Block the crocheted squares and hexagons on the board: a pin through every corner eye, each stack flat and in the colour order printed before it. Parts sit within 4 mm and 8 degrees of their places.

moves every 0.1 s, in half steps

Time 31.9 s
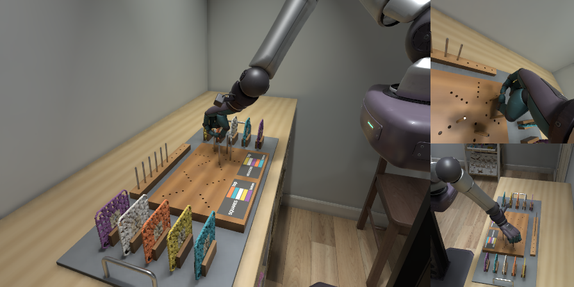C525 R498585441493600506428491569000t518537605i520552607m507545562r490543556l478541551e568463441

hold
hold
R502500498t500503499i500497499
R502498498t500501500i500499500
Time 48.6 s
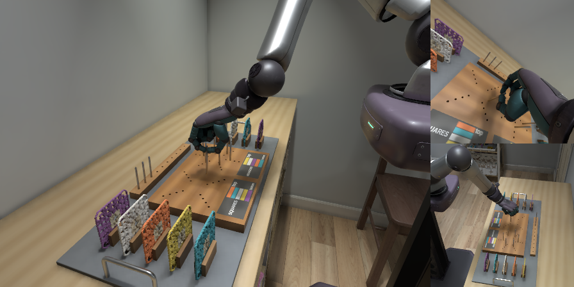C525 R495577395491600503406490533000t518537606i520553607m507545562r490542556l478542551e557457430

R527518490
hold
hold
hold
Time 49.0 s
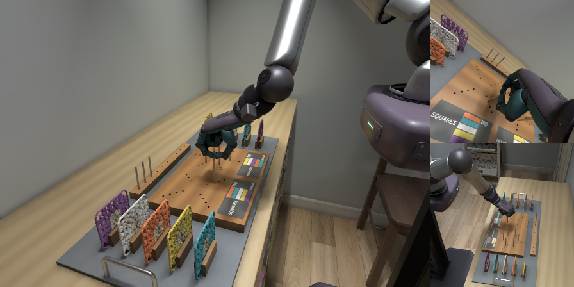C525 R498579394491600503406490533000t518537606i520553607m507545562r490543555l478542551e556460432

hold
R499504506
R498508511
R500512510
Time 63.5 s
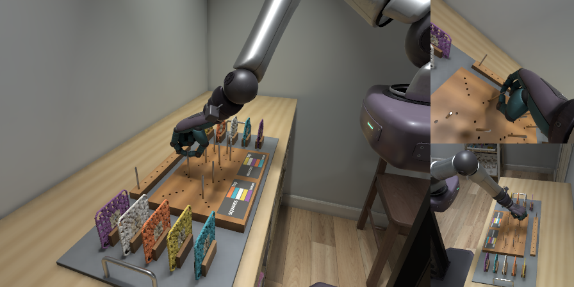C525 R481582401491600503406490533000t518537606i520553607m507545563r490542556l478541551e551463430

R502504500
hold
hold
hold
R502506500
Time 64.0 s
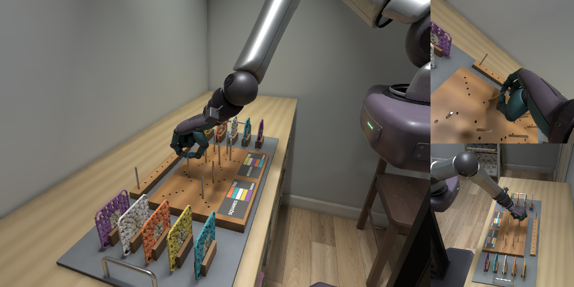C525 R481583401491600503406490533000t518537606i520553607m507545563r490542556l478541551e551464430

R500512500
R500516500
R500516500t502504498r500501500
hold
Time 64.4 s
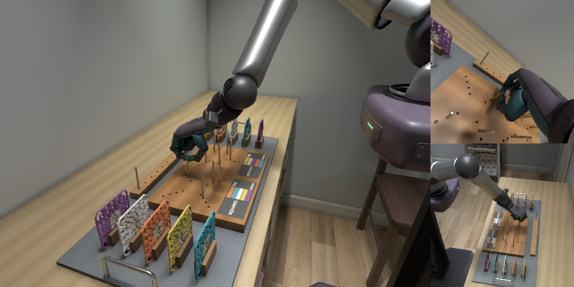C525 R481586401491600503406490533000t518537606i520553607m507545563r490542556l478541551e550466431

hold
hold
R502500500t500503499i500497499
R502498500t500501500i500499500
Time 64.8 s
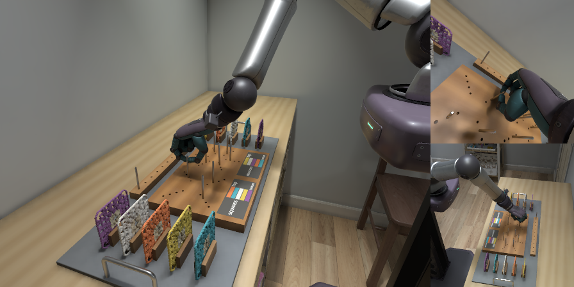C525 R481586401491600503406490533000t519537606i520553607m507545563r490543556l478541551e549467431

R502480500t500499500i500501500e508488499
R498462498t500497500i500503500
R472456488t500495501i500505499
R441466475t500494500i499507500m500499505r500499502l500500503
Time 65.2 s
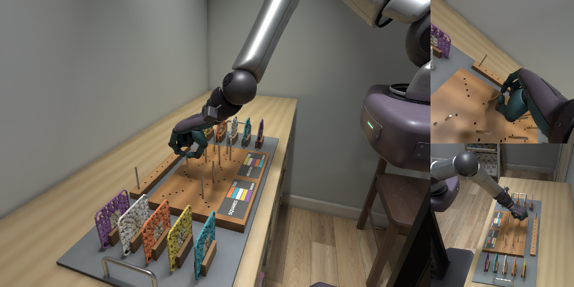C525 R479581401491600503406490533001t518534606i519556607m507545563r490543556l478541551e550463430

R409480462t499498500m500499506r500498506l500499503
R392492457m500500506r500498506l501498506e436514443
R385496454m500500506r500500502e434524442
R389502455m500500505r500500502l500500503
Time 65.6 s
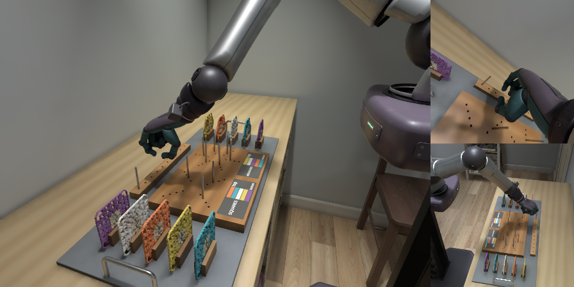C525 R461579394491600503406491533006t518532606i518562608m507544570r490541562l479539557e540464420

R418516467r500499503l500500502
R452534481
R481542493m500500501r500500502
R496542499r500501502l501500501
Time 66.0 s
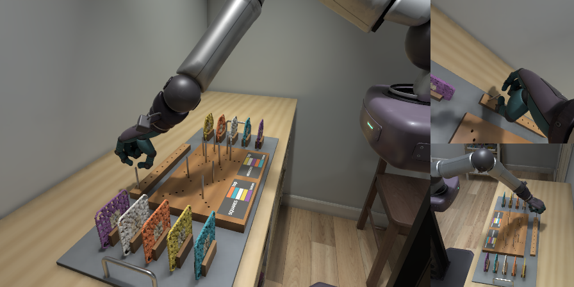C525 R449584389491600503406491533006t518532606i518562608m507544574r490540565l478539559e532470414

R500528500
hold
hold
hold
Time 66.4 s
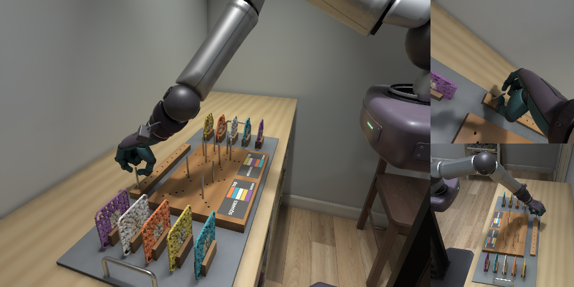C525 R449588389491600503406490533006t518532606i518562608m507544574r490541566l479539560e531474414

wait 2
Rt500505500i500495500
hold
Ri500495500
Ri501495500
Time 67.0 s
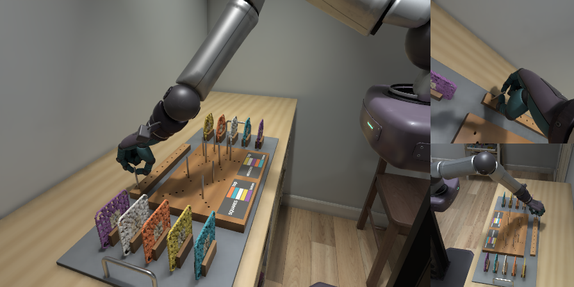C525 R449588389491600503406490533000t518537606i518556608m507544574r490541566l479539560e531474414

Ri501495500
Rt500497500i500499499
Rt500500499i500499498m500500499r500500499l500500499
Rt501503497i501497497m500500497r500500497l500500497
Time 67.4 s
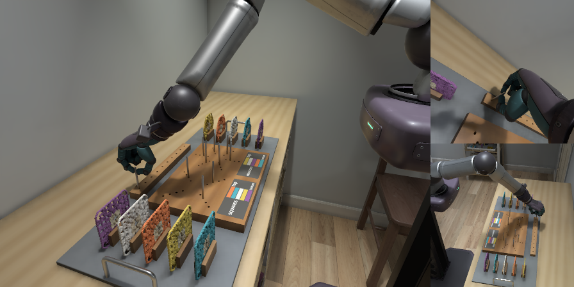C525 R449588389491600503406490533000t517535606i519554607m507544574r490541566l479539559e531474414

R502490502t501504498i501495498
R504474501t500503499m500500497r500500497l501500497
R504456499m500500497r500500497e516468501
R508444499t500504499m500500497r500500497l501501498
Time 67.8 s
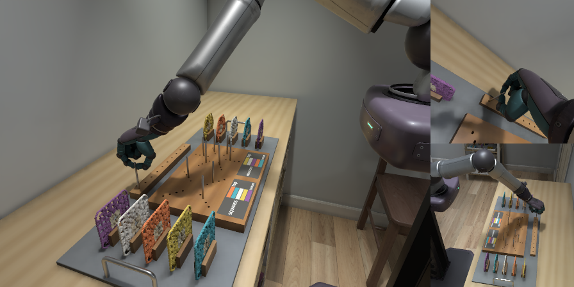C525 R449583389491600503406490533000t518536606i519552607m507544569r490540562l479540556e532471414

R531446493m500500497r500500497l500500498
R570460485m500500497l500500498
R604478477i501496498m500500497r500501497l500500498
R621488474e540464522
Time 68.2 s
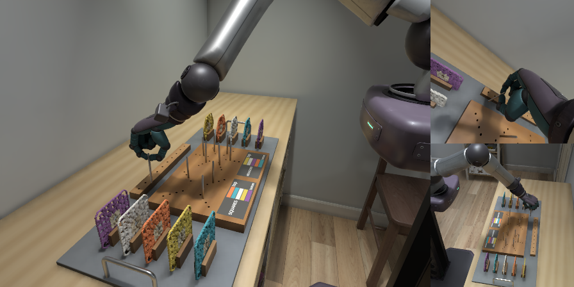C525 R459577387491600503406490533000t517537606i519552607m507544566r490540559l479540553e538462415

R609500474t501504498m500500497r500501498l500501498e528484522
R582514481
R549520488
Rm500501499r499501499l500501499
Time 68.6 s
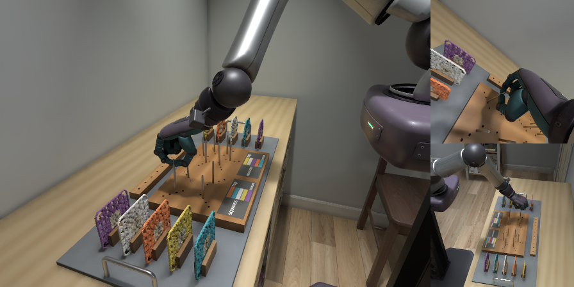C525 R475579383491600503406490533000t518537606i520552607m507544563r490541557l478541551e541461418

hold
hold
hold
R499502508
R498506514
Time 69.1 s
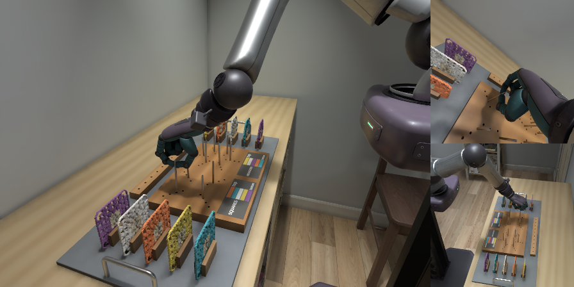C525 R475579383491600503406490533000t518537606i520552607m507545562r490542556l478542551e541461418

R500510514
R501512506
R502514502
R502514500
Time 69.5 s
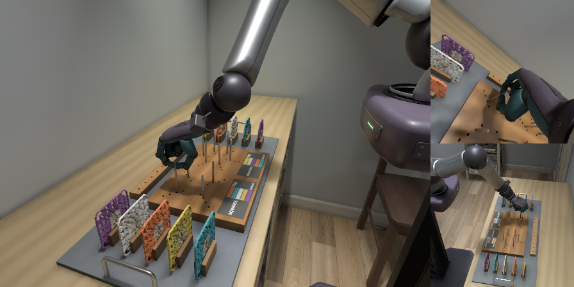C525 R475581385491600503406490533000t518537606i520552607m507545562r490542556l478542551e540463419

R502516500
R500516498
R500516498
R500516498
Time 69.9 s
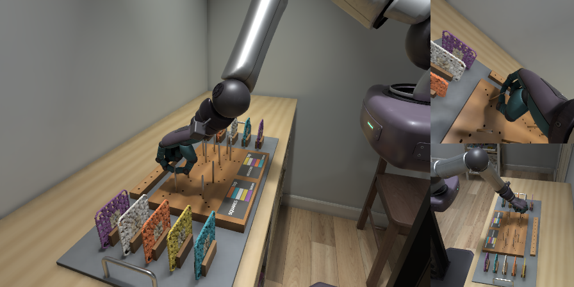C525 R475585384491600503406490533000t518537606i520552607m507545562r490542556l478542551e539466420

hold
R502504500
hold
hold
hold
